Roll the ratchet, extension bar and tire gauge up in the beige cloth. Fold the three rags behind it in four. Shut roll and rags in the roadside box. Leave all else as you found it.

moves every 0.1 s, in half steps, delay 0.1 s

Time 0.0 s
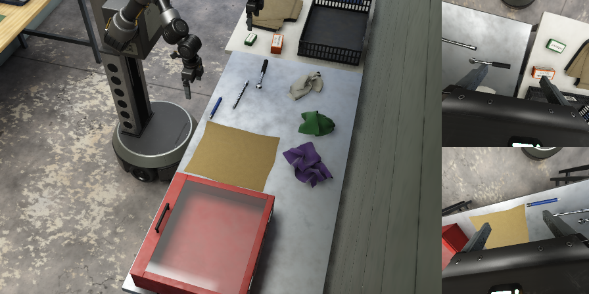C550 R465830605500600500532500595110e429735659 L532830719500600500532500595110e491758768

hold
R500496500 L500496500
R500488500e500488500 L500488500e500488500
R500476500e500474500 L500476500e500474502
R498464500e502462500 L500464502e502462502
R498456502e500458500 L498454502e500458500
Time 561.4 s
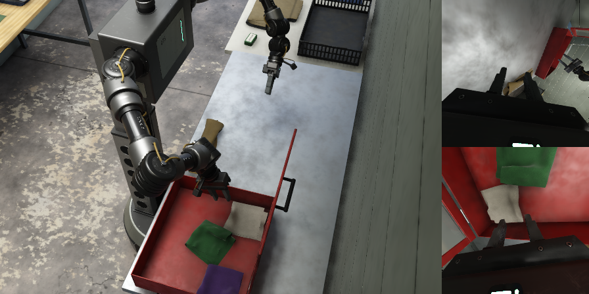C550 R494855483530595490409531526040e448758441 L544854621475564428479423439037e533763708

R500502474497468510500
R500502476495468510500
R500502476495470510500
R498504476495470510500
R498504476495468510500e498488498
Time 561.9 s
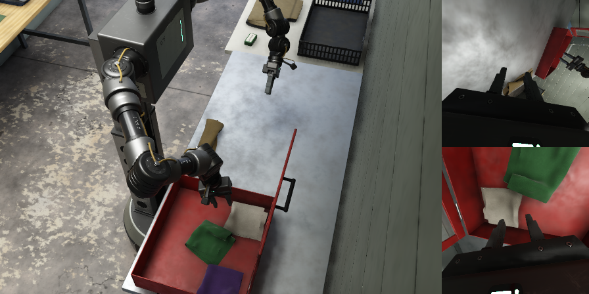C550 R495855476523597494403523499043e445755439 L544854621475564428479424439037e533763708

R498504478495468510500e506484501
R500504478495470510503e506490501
R500504480497470510500e506494503
R500502482497470510500
R498504480495470510500
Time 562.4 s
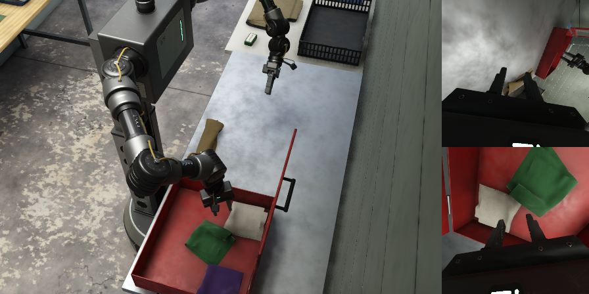C550 R494856470516599496406514470046e445753439 L544854621475564428479423439037e533763708

R496508478497468510500
R498512476499468508500
R498518474499468508500
R496524474499468508500
R498528474501468508500
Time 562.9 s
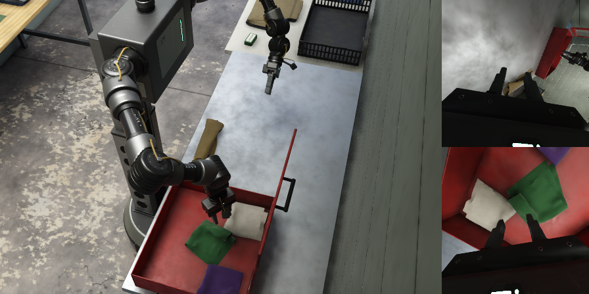C550 R494859464508600498417506444046e446752439 L544854621475564428479423439037e533763708

R498530476501470508503
R498532480499470506500
R495530484499474506500e504524504
R497524488499480506500
R499518490500486504500
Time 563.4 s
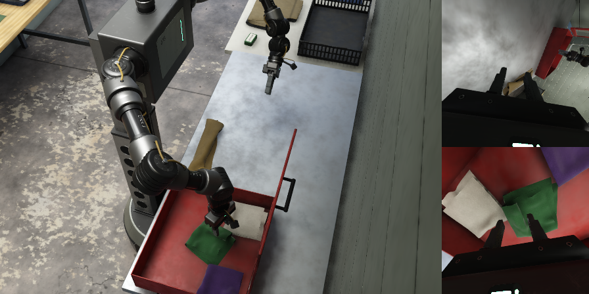C550 R493867459502600500436501423049e449757441 L544854621475564428479423439037e533763708

R500508496500492502500
hold
hold
R498506500
R498514498500500498497
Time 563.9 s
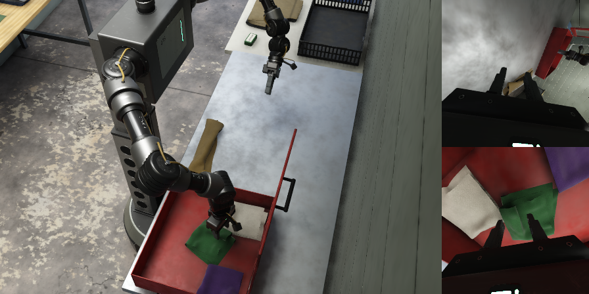C550 R493869457500600500441500419049e450758442 L544854621475564428479423439037e533763708

R498522498
R498524498500500500500
R500526500
R500526500
R498528500
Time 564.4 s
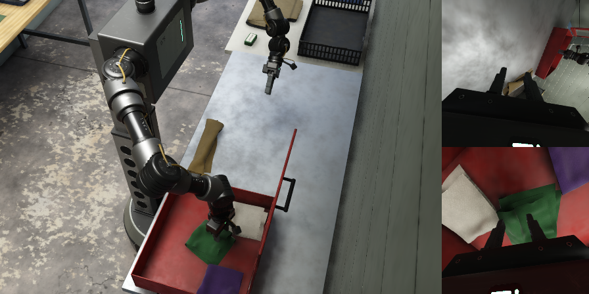C550 R493875457500600500441500419046e451762443 L544854621475564428479424439037e533763708

R500526500
R498526500
R500522500
R500518500
R500512500
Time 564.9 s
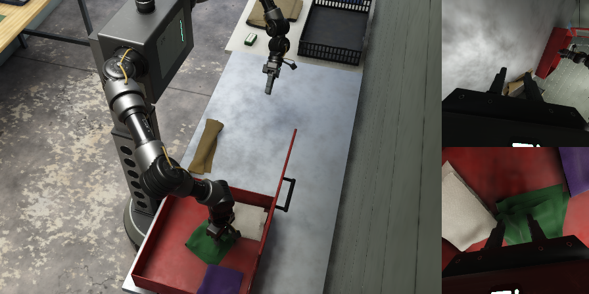C550 R492882457500600500441500419046e452766444 L544854621475564428479424439037e533763708

R500506500
hold
hold
hold
hold
R500504500502500498500
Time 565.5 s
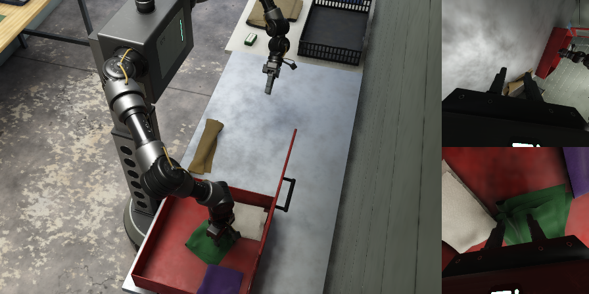C550 R492883457500600500441500419046e453767445 L544854621475564428479423439037e533763708

R500504498504500496505
R498504498504500498500
R496506496502500500507
hold
R496506496500500500504
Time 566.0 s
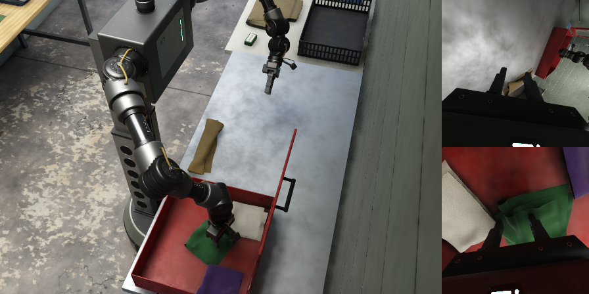C550 R492883457501600502441502419053e451767444 L544854621476564427479423439037e533763708

R494506495
R495506493500500500504
R495506493
R495504493
hold
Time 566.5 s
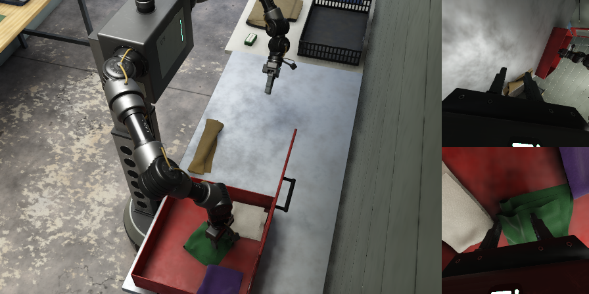C550 R492883456501600501441502419061e451767444 L544854621476564427479423439037e533763708

R498500498
R498492500
R498484500
R500472498500500502500
R500462500498500502500
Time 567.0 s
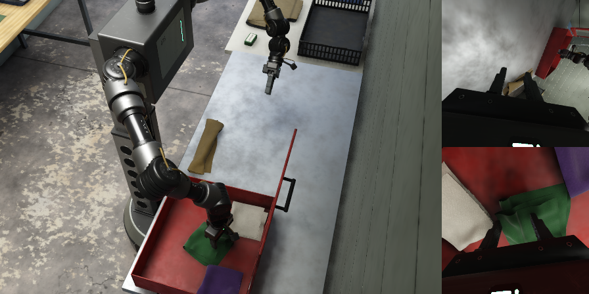C550 R491881455501600501441502419061e450766443 L544854621475564428479424439037e533763708

R500454502498500502500
R500452500
R500454500
R500462500e495472493
R500476500e502482498
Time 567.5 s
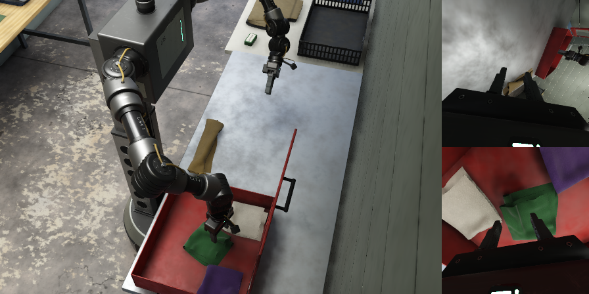C550 R491869456500600500441500419061e448759441 L544854621475564428479423439037e533763708

Re504492500
hold
hold
R495488506500508498500
R493474513498514498505
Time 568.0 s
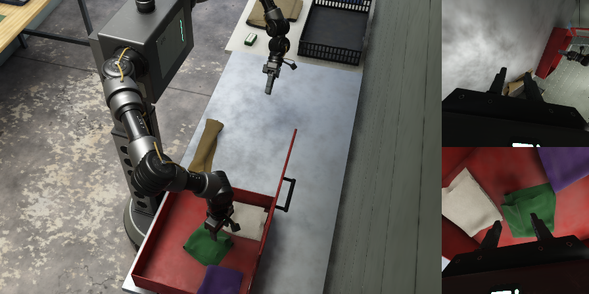C550 R491867456500600500441500419061e448756440 L544854621475564428479423439037e533763708

R492462523498522498500
R491454531500528496508
R489452537500532496500
R489454539500532498500
R491460537500530500500
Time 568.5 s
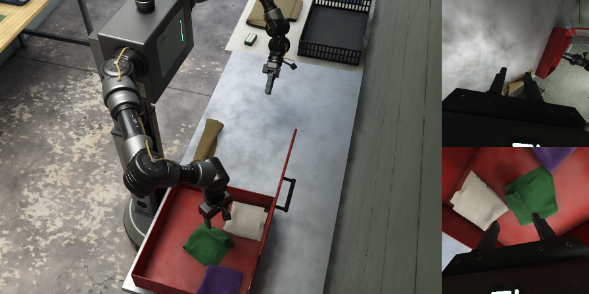C550 R489856463503600499424502436069e443752438 L544854621475564428479423439037e533763708

R493466534500530500504
R493470536502530500500
R491472537502530500500
R491472539502530500500
R493474538502526500503
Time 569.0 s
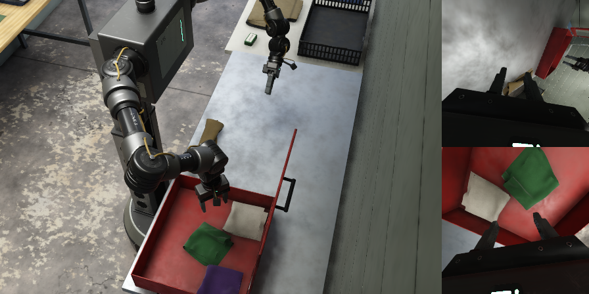C550 R487847473504600499409503459073e444749438 L544854621475564428479423439037e533763708

R494480528500520500500e517488508
R496488520500514500500e514490505
R497494510e506496503
Re500500500
hold
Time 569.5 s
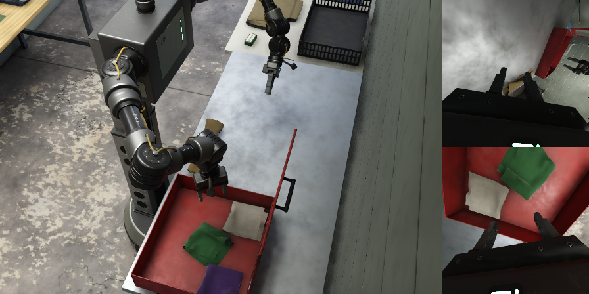C550 R486843478504600499404503472076e447747439 L544854621475564428479423439037e533763708

hold
R500500522502506500500
R498500544502514500504
R496500568504520502500
R495500584506524503506e560506529
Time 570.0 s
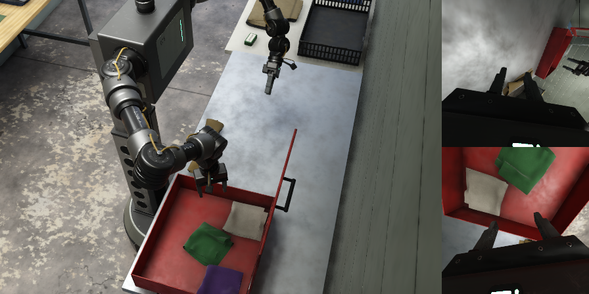C550 R485843484503600499402503479076e450747440 L544854621475564428479424439037e533763708

R494500592506524503500e571504538
R494500588504524502500
R492500588504524502500
R490500589506524501504
R488500589504520500500
